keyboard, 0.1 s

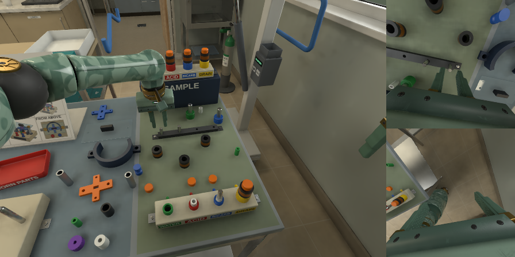R 397 286 220, 0 100 0, 100 0 -9, 110. L -117 444 470, 0 100 -1, -98 0 -18, 28. Base. Head 5 45. Camera 1364, 0 71 71, 100 0 0

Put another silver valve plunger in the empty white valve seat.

L> d1 f1 q1
